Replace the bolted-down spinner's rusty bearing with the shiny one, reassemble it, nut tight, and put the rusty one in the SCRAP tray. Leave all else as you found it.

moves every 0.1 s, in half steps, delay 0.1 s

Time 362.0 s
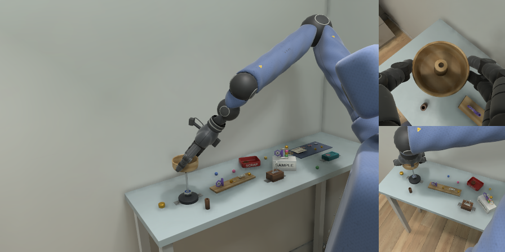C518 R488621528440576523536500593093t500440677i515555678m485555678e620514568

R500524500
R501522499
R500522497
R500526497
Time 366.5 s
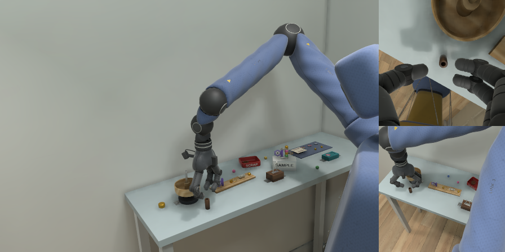C518 R504648509500600500552500585040t500467659i515530660m485530660e592520562

Rt500497500i500499500m500499500
Rt500500497
R499498499t500502496i500501500m500501500
R499500499
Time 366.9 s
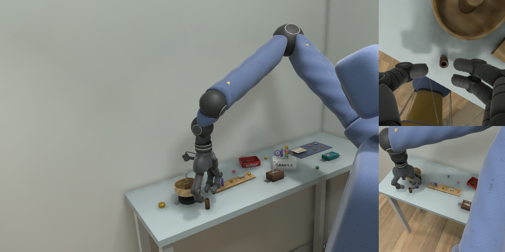C518 R504649508500600500552500586039t500466660i515528660m485528660e592520562

R499512499t500503499
R497526497
R497536497t500502500
R499538499
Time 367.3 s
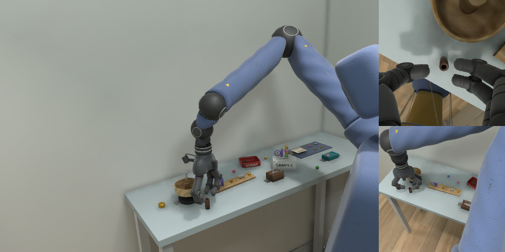C518 R503652509500600500552500586037t500469658i515528660m485528660e590522563

R500530497
R501520496
R500508497
hold
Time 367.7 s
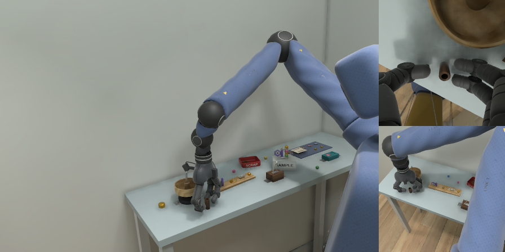C518 R503659509500600500552500586036t500470659i515528660m485528660e587526565

hold
Rt500504500i500496500m500496500
Rt500505500i500495500m500495500
Ri500495500
Rt500503500i500495500m500495500
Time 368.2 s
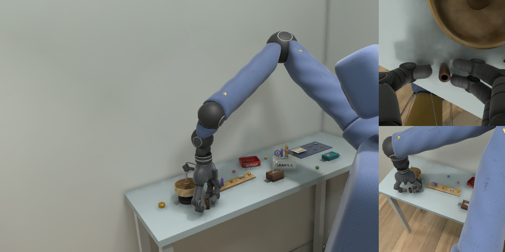C518 R503659509500600500552500586029t500473659i515525660m485525660e587526565

Rt500502500i500495500m500495500
Rt500503500i500495500m500495500
Rt500503500i500495500m500495500
Rt500504500i500495500m500495500
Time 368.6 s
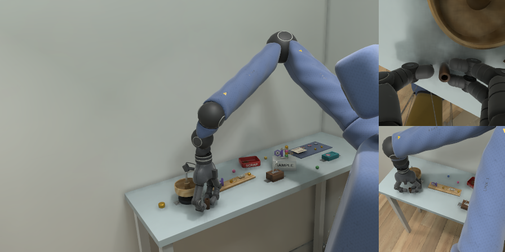C518 R503659509500600500552500586020t500476659i515519660m485519660e587526565

Rt500504500i500495500m500495500
Rt500504500i500495500m500495500
Rt500504500i500495500m500495500
Rt500504500i500495500m500495500
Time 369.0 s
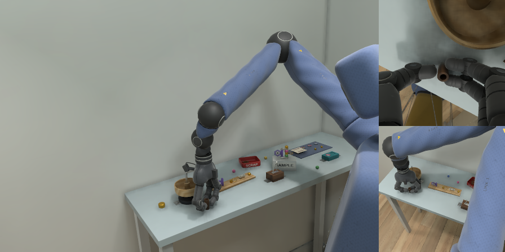C518 R503659509500600500552500586010t500481659i515514660m485514660e587526565

Rt500501500i500495500m500495500
Rt500501499i500499500m500500499
Rt500503497i500498498m500499498
Rt500506496i500497497m500498498
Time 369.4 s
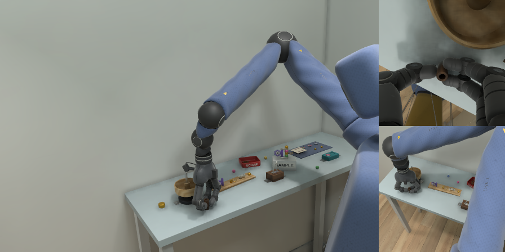C518 R503659509500600500552500586007t500482659i515511661m485511660e587526565

R500494497i500496497m500497498
R500472497t500506498i500495498m500496499
R500446500
R493424507i500495498m500496499e528462483
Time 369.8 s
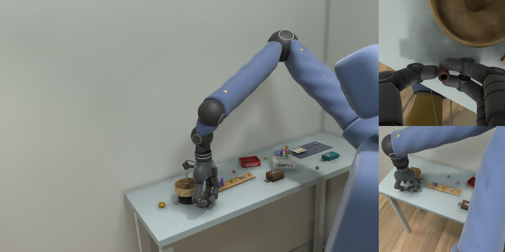C518 R503655509500600500552500586005t500484658i515511660m485511659e588525564

R483414517m500496498
R467414532
R456420546
R450424552
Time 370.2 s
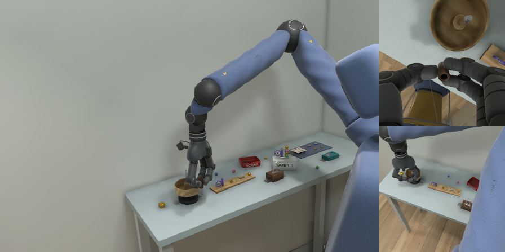C518 R498638515500600499552501586004t500484658i515511660m485510660e594517561

R451428550e498474469
R463444539
R473458527503500500500
R486478514
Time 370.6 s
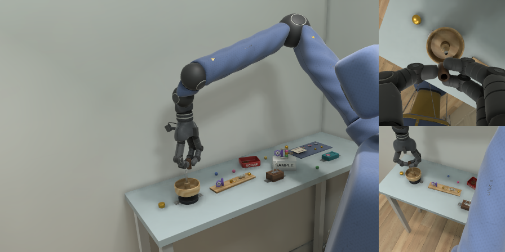C518 R489624525500600499552501585004t500484658i515511660m485510660e595512555

hold
hold
hold
R496512501
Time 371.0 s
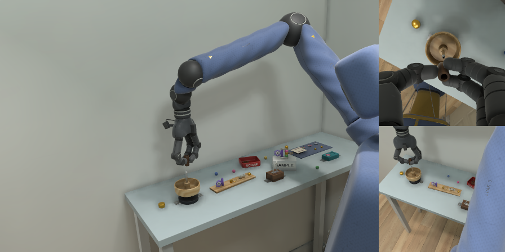C518 R488622527500600500552500586004t500484658i515511660m485510660e594511553

R490526507
R490532507
R496528501i500494496
R500522497
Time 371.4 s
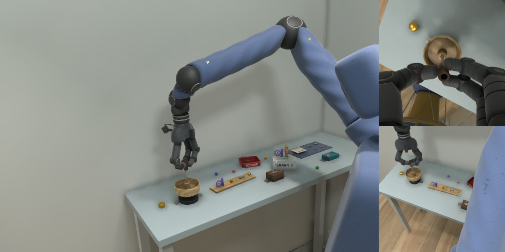C518 R486628528500600500552500586004t500484658i515511660m485510660e592513555

R500522497
R500534497
R500542497
R499540499
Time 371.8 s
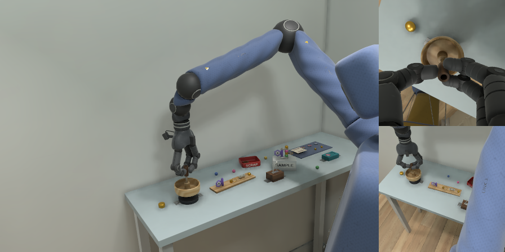C518 R486635528500600500552500586004t500484658i515511659m485510659e590516557

R500530497
R501516499
hold
R500498497
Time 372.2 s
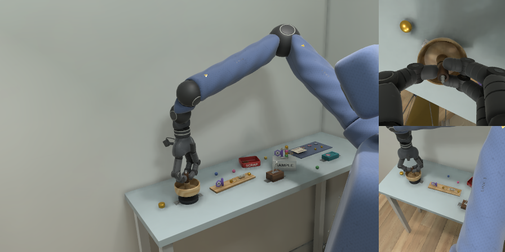C518 R486641528500600500552500586004t500484658i515511659m485510659e588520560

hold
Rt500503499i500496499m500497499
R500498497500498500500t500501500i500499500m500499500
Rt500499500i500501500m500501500
R500498497500496500500t500498500i500502500m500502500
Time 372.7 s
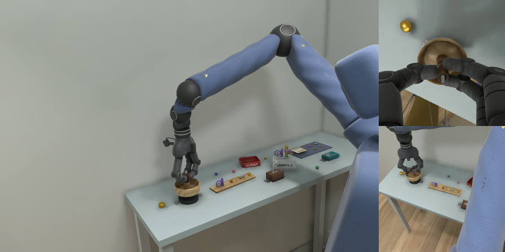C518 R486641528500600500551500586005t500483659i515511660m485510660e588520560

R500498497500496500500t500497500i500503500m500504500
R500498497500496500500t500496500i500504500m500505500
R500498497500496500500t500488500i500515500m500516500
R500498497500496500500t500487500i500517500m500518500
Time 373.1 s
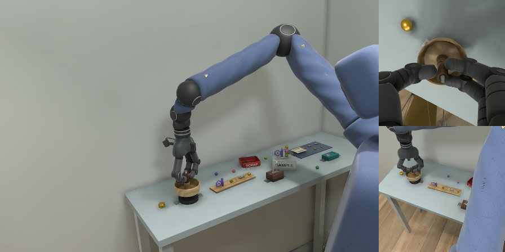C518 R486641528500600500549500587013t500479659i515515660m485515659e588520559

R500494497t500490500m500514501
R500474497t500496500e507486490
R500448497
R501424496501498501500
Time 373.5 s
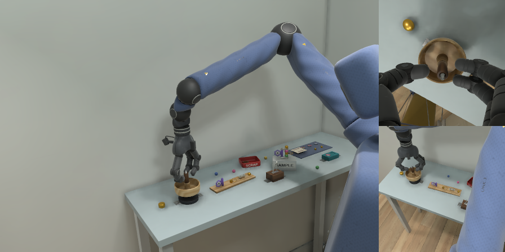C518 R486637528500600500547500588040t500468659i515530660m485530660e589518558

R497418494500496500500
R483438488500486500500
R466472483501474499500
R458512480501468499500
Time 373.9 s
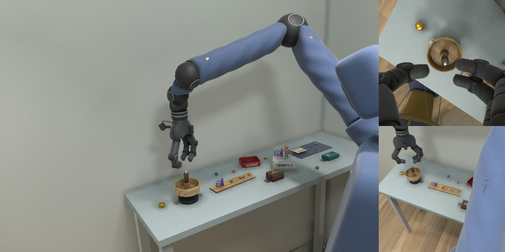C518 R483623527499600500540500592040t500468659i515531660m485530660e592511553

R456540478501466499500
R458552477500464500500
R458552477501464501500
R458550477501466501500
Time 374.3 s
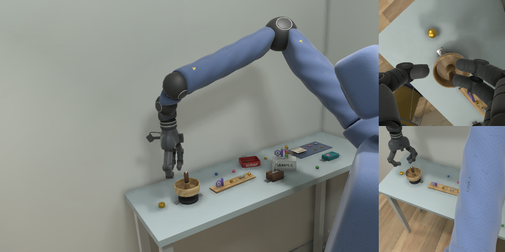C518 R474632523501600500515500599040t500468659i515531660m485530660e581513547

R458552477500466503500
R456554478500466503500e449526482
R462556481500468500500
R472550483500478500500
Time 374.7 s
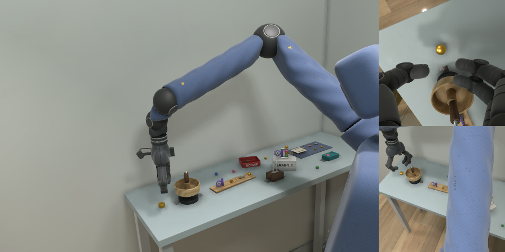C518 R464644519501600500488500599040t500468659i515531660m485530660e570518543

R485542490500488503500
R496524496500494503500
R500504497
hold
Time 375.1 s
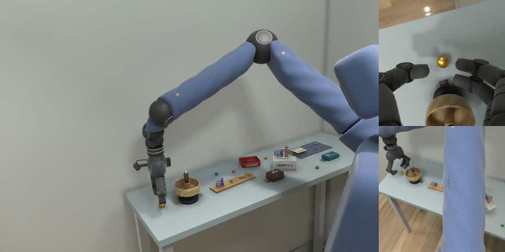C518 R461652517500600500479500598040t500468659i515531660m485530660e564522542

hold
R499514499
R499530499
R500538497
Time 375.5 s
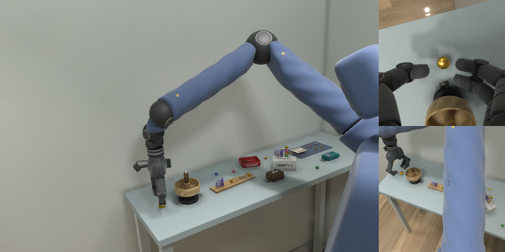C518 R461654517500600500480500598040t500468659i515531660m485530660e563523542

R500536497
R500528497
R500520497
R500510497
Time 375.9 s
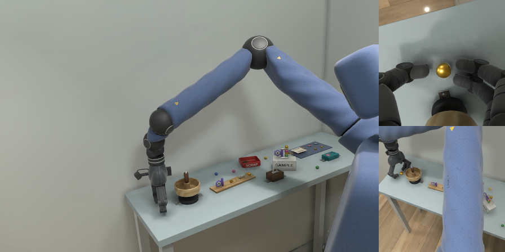C518 R461662517500600500480500598040t500468659i515531660m485530660e560527544

hold
hold
Rt500506500i500495500m500495500
hold
hold
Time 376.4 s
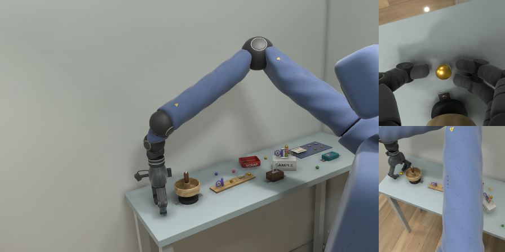C518 R461663517500600500480500598038t500469659i515530660m485530660e560528544

Rt500503500i500496500m500496500
Ri500496500m500496500
Rt500502500i500496500m500496500
Rt500503500i500496500m500496500
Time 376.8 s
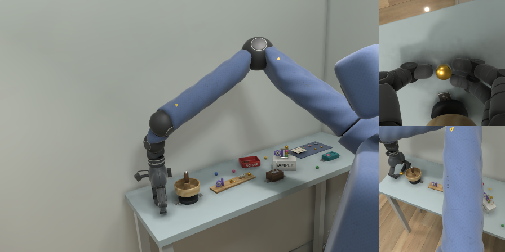C518 R461663517500600500480500598027t500474658i515524660m485524659e560528544

Rt500503500i500496500m500496500
Rt500503500i500496500m500496500
Rt500503500i500496500m500496500
Rt500503500i500496500m500496500
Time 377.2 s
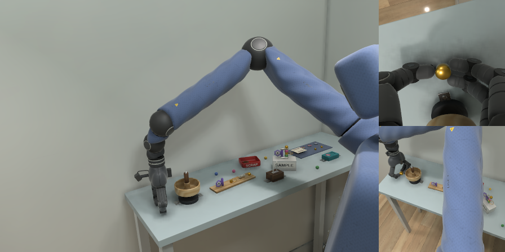C518 R461663517500600500480500598020t500477658i515520660m485520659e560528544

Rt500499500i500496500m500501500
Rt500501499i500499500m500499500
Rt500504497i500498498m500497498
Rt500508496i500496497m500494497
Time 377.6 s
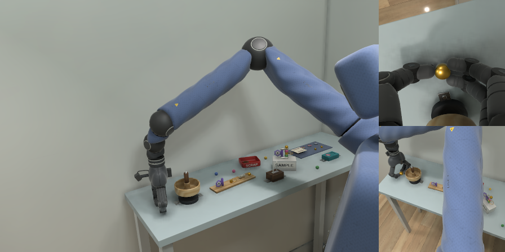C518 R461663517500600500480500598018t500478658i515517660m485519660e560528544

Rt500506497i500497498m500495498
R500484497i500496499
R501460496t500505499m500495499
R507432499
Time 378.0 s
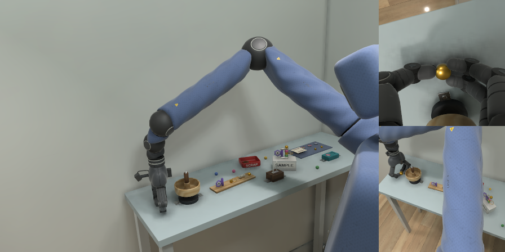C518 R461662517500600500480500598015t500479657i515517659m485518659e560528544

R516412504i500495498m500494498
R530406510t500507497
R545410515t500508496i500494497m500493497
R558416522i500493497
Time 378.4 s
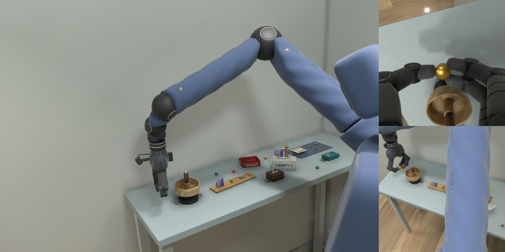C518 R464645518499600500480500598015t500479658i515517660m485517660e569518543

R566420525t500508496m500492497e572452505
R570426526t500509496
R575432528
R563460525
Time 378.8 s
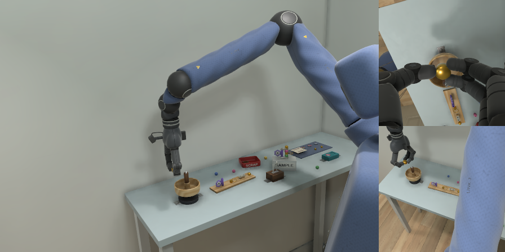C518 R478628524499600500480500598014t500480658i515516660m485517660e587507544

R542500515
R520522506
R507514502
hold
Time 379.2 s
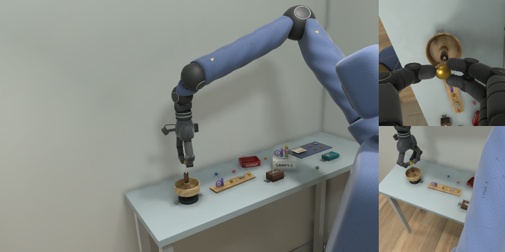C518 R488625528499600500480500598014t500480658i515517660m485517660e596505548

R501496496
hold
R494504497
R489516497
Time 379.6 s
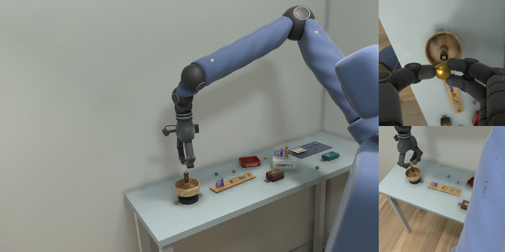C518 R489626528500600500480500598014t500480658i515517660m485517660e596505548

R487522496
R492522497
R496518499
R500518497
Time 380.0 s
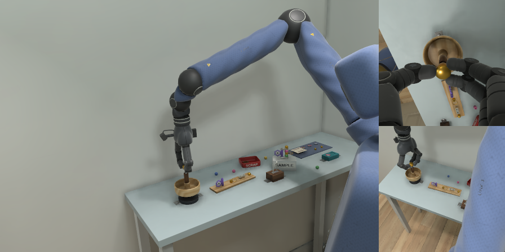C518 R486630528500600500480500598014t500480658i515517660m485517660e593508549

R500512497
R500504497
hold
hold
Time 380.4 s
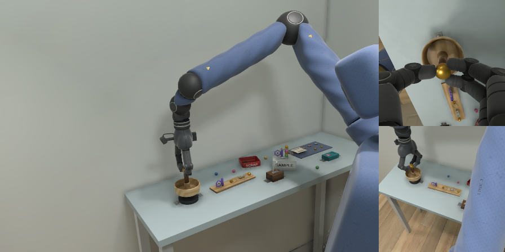C518 R486633528500600500480500598014t500480658i515516660m485517660e591509550

R500500497500542500500
R500500497500584500500e493524524
R499500499500598500500
R499500499500598500500
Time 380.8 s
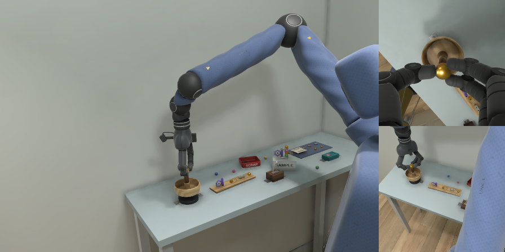C518 R486633528500600500520500598014t500480658i515516660m485517660e591511553

R499500499500598500500
R499500499499598499500e493530527
R500500500499600501500
R501500499500600500500
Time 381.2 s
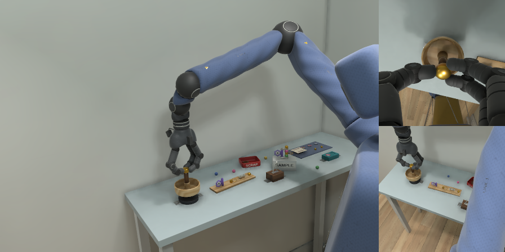C518 R486633528500600500581500559014t500480658i515516660m485517660e590517558

R501500499499598499500e490530521
R500500497500598500500
R501500499500600500500
R501500499500600500500e493530521
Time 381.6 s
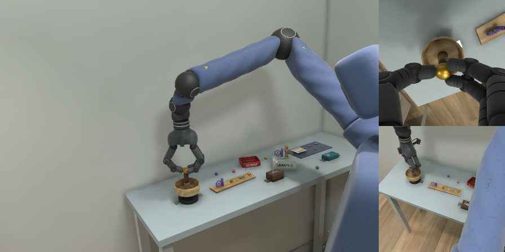C518 R486633528500600500599500488014t500480658i515516659m485516660e589523563

R501500499500600500500
R501500499500598500500e494526520
R501500499497596500500
R501500499497596500500
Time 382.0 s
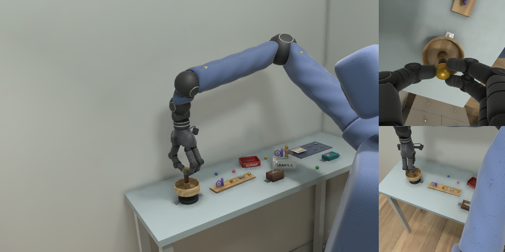C518 R486633529500600500565500424014t500480658i515516659m485516660e588529567

R501500499500596500500e494524514
R503500497500596500500i500493497m500492496
R501498496500594500500e499502501
R501500499499590499500e502488493
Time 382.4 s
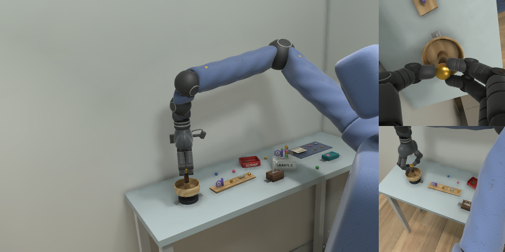C518 R486633529500600500498500400014t500480658i515516659m485516660e587534571

R501498496500588500500
R501498496500586500500e496518510
R501500499500586500500e500504503
R501500496500588500500e503490494
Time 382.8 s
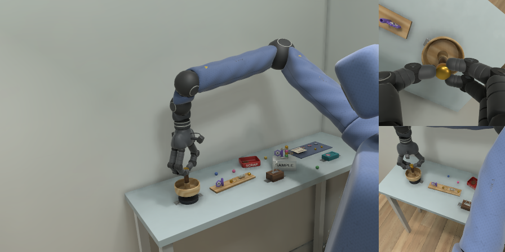C518 R486633529500600500436500423013t500480658i515516659m485516660e587533570

R501498496500592500500e501500501
R500498497499590501500
R500498497499560501500
R500498497500524500500
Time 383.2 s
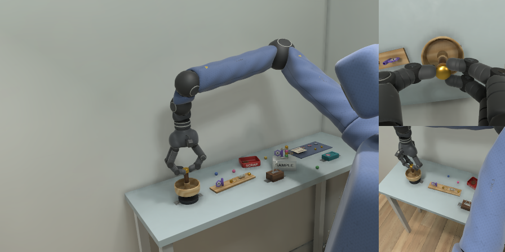C518 R486633528500600500402500478013t500480658i515516659m485516660e587534571

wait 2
Rt500505498i500496498m500495498
Rt500501500i500499500m500499500
Rt500499500i500501500m500501500
R501500499t500498500i500502500m500503500
Rt500497500i500504500m500504500
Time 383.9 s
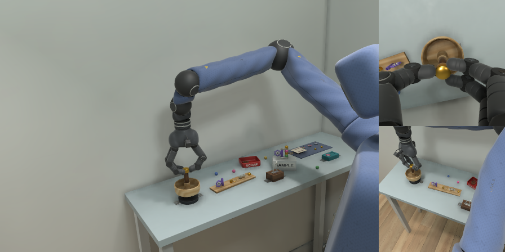C518 R486633528500600500401500483016t500479659i515517660m485517660e587534571

Rt500494500i500507500m500507500
R500498497t500492500i500511500m500510500
Rt500495500i500509500m500507500
Ri500504500
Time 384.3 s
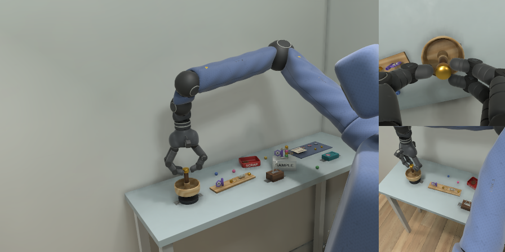C518 R487634529500600500401500483028t500473659i515524660m485524660e587535571

hold
hold
hold
R500498497500486500500e500496497
R500498497500448500500
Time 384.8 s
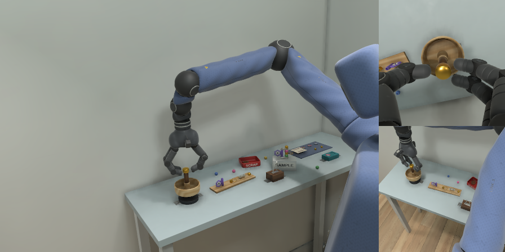C518 R487634529500600500402500481034t500471659i515528660m485528660e587534571

R499498499500418500500e503484489
R500498500503408500500
R499496499503406500500
R499498499500404500500e503482489
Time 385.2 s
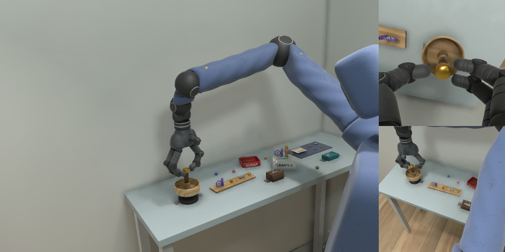C518 R486634529500600500429500429034t500471659i515528660m485528660e588531569

R499498499500406500500
R499496499501406501500
R497498497501404501500e502480482
R497498497501402499500
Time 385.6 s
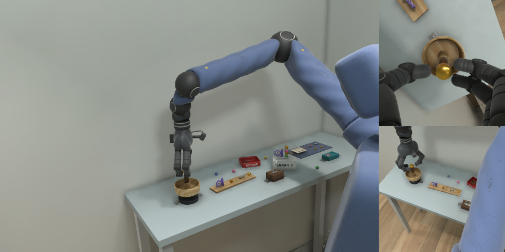C518 R486634529500600500494500400034t500471659i515528660m485528660e589526566

R499498496501402499500
R499498496501402501500e503478483
R499498496501402501500
R500498494500402500500e502476476
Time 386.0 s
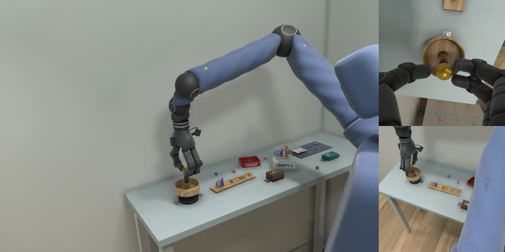C518 R485634529500600500564500423034t500471659i515528660m485528660e589520561

R499498496500402500500
R499496496501402501500
R500496494501402501500e502474476
R500498494500402500500
